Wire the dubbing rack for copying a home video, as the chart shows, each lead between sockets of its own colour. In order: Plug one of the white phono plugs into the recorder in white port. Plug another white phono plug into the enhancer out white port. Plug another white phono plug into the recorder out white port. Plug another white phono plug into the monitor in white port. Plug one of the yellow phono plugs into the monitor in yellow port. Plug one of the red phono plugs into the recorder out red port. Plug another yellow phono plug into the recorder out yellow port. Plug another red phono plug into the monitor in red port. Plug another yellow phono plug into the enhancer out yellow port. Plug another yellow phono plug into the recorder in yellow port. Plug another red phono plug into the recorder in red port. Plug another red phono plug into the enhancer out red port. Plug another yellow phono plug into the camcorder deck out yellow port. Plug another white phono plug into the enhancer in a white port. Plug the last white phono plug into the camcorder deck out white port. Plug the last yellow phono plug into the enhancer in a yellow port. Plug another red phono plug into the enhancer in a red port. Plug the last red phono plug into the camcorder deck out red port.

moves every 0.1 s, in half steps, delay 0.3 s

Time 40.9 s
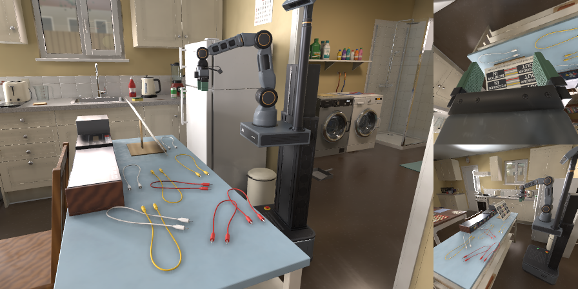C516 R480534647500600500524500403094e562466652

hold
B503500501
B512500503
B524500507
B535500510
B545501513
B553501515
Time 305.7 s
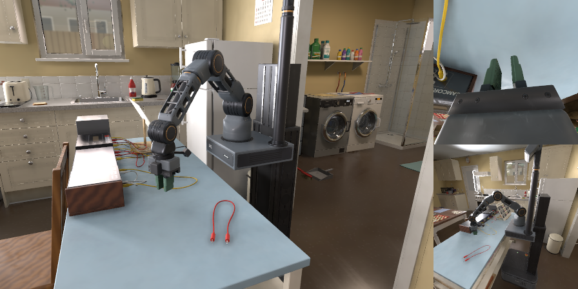C516 R460600457500600501587501451021e493499516

R582502409498474499500
R579502410500474500500
R578502411500472500500
R576502415498474499500
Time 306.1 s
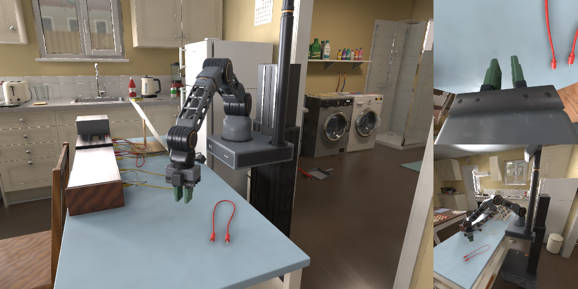C516 R479601437500600501595500470021e501508506

R559502435498480499500
R539502458498488499500
R519500476498494499500
R508500491
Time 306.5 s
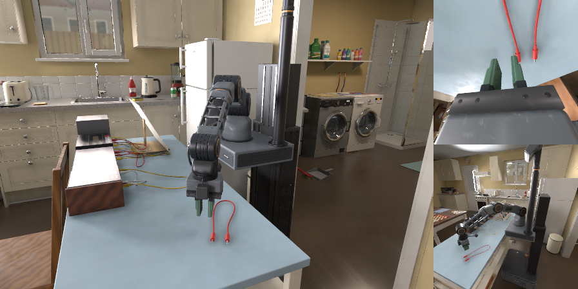C516 R495601419500600501599500490021e509523498

R501500498499498502500
hold
R500500500500500500500
hold
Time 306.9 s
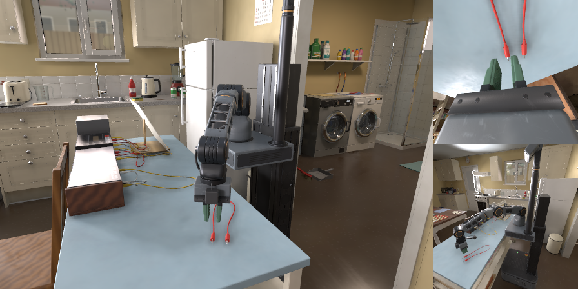C516 R497601417500600500600500492021e511527497

hold
hold
R501524510
R503550518500502500500
R503556515
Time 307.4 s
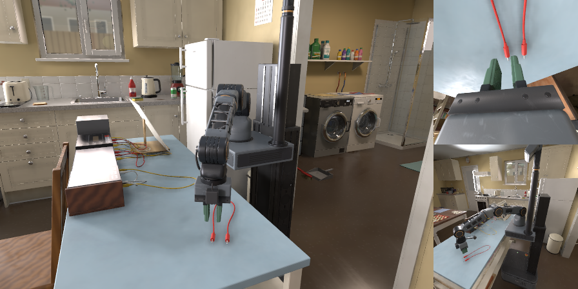C516 R497601417500600500600500492021e511527497

R502550508
R501534503
R501522503
R500514500
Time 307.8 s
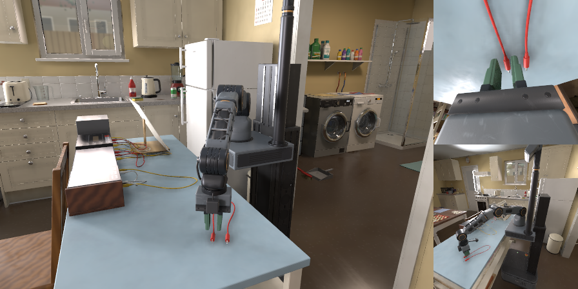C516 R498613420500600500600500491021e511529496

R500510500
R500508500
R500508500
hold
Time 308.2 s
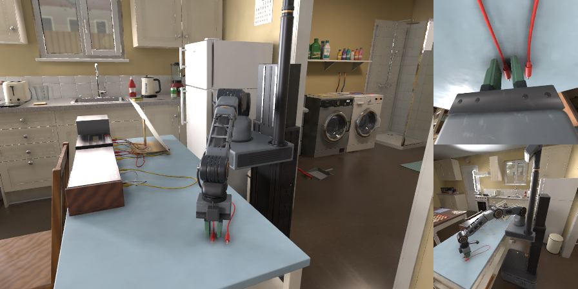C516 R498616420500600500600500491021e511531496

hold
R500502500500502500478
hold
hold
hold
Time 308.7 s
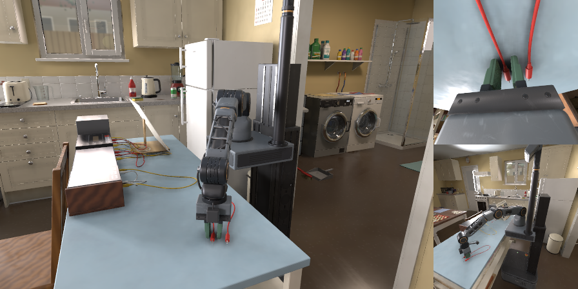C516 R498616420500600500600500490021e511532496

R500502500500500500500
hold
hold
hold
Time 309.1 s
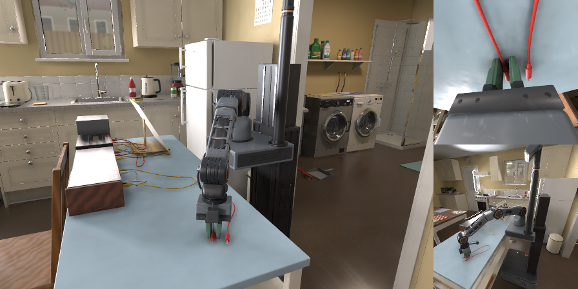C516 R498616420500600500600500490011e511532496

R497476501
R496448502
R494430506500502500500
R487432518500506500500
R464450549500516500500
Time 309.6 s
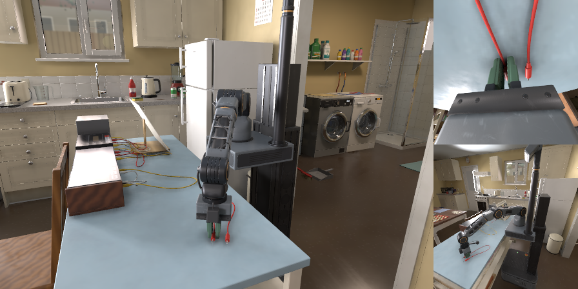C516 R498613420500600500600500490010e511528497

R440470578500524500500
R428480595501530498500
R428482595501530498500
R430482596502530501500
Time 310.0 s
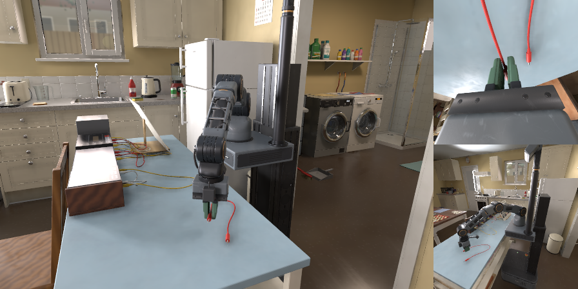C516 R492601427500600500598500482010e507511503

R427482596502532501500
R425484595500532500500
R425486593500530500500
R423490592502530501500
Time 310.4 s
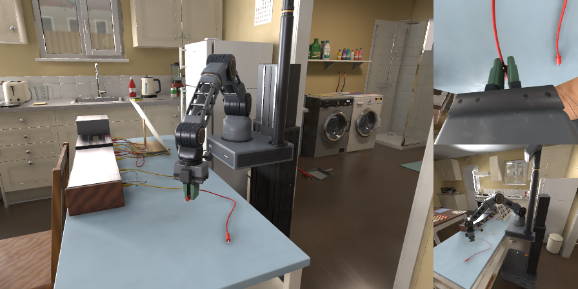C516 R474597450500600500590500457010e500497514

R419496589503530499500
R417504586501530498500
R414510584500530500500
R412512583502530501500
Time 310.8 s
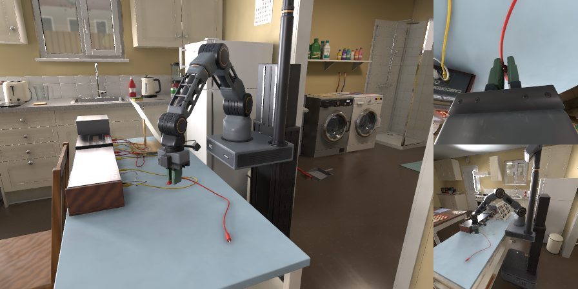C516 R457594470500600500578500438010e492490524

R413512581502530501500
R411512580502530501500
R411512580502530501500
R412512578500528500500
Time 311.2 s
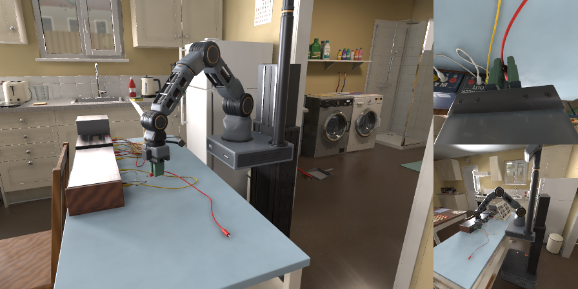C516 R441596486501600500564499423010e483490532

R418514572500526500500
R439522552500518500500
R463530527502510501500
R482532510502506501500
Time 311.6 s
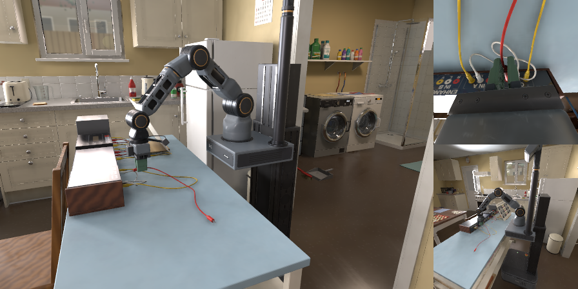C516 R421599503501600500546499411010e473494540

R495526501
R498516499
R499508497
hold
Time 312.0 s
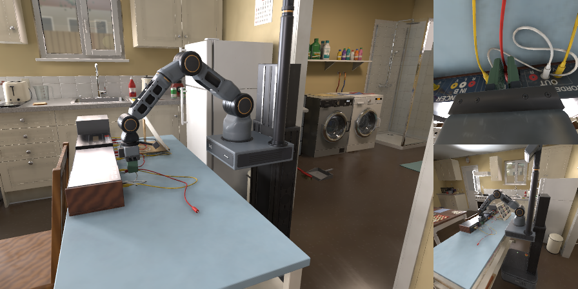C516 R414605509501600501539500408010e468499540

hold
hold
hold
hold
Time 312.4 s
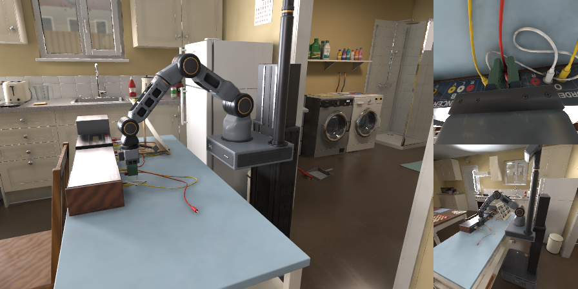C516 R414607508501600501539500408010e468500540

R497500501
R494500499
R490500497
R490500497
R490500497
R490500497
R489500496
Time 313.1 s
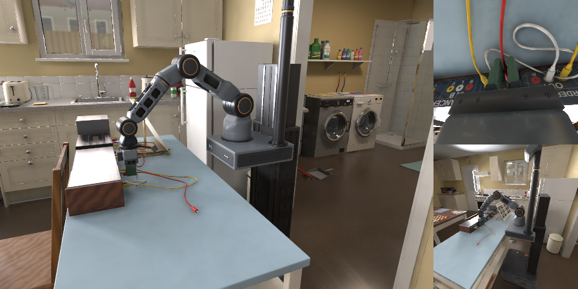C516 R412607508501600501539500408010e467501540

R487498495499500502500
R487498495
R487498495
R485496494
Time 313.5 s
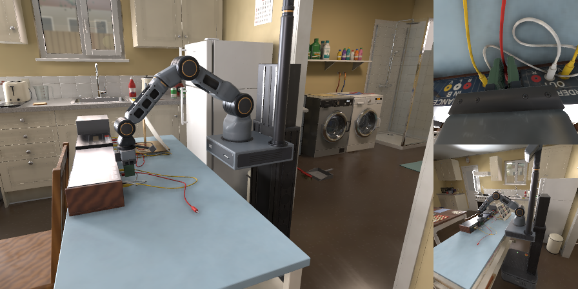C516 R411607507502600501539500408010e466503539

R481496493
hold
R485498494
hold
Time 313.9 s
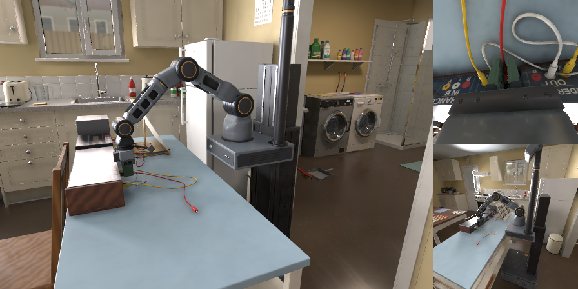C516 R410607506502600501539500408010e465504539

hold
R496496500
R500496500
R502496501
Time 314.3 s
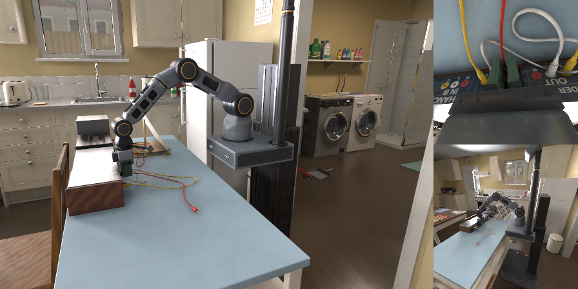C516 R409607506502600501539500408010e465504539

hold
hold
R500500500
R500500500500500500500
hold
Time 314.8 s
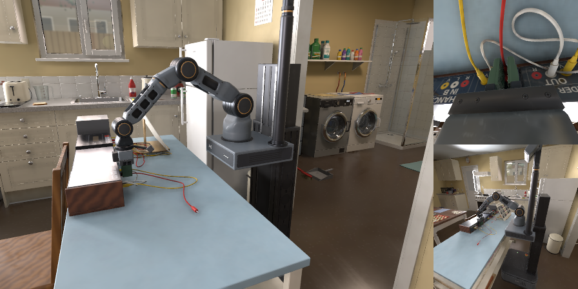C516 R409607506501600500539500408010e465504539

hold
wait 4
R500500500500500500510
R500500500500500500507
hold
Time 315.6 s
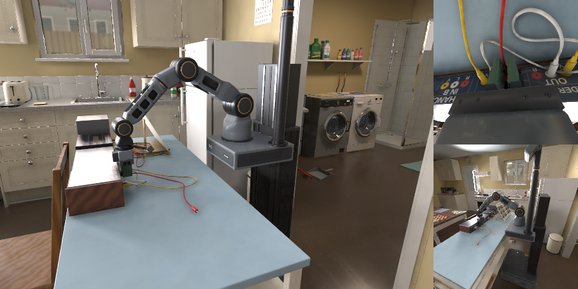C516 R409607506501600500539500408010e465504539

hold
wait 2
R506472501500498500500
R515448497500494500505
R546456474499472502500
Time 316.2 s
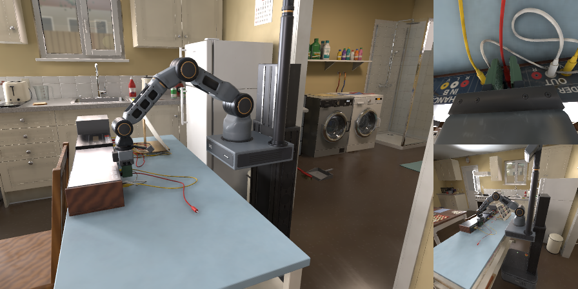C516 R409607506501600500539500408017e465504539

R576484445500448500500
R594498430500434500500
R599500426500428500500
R600502424500426500500
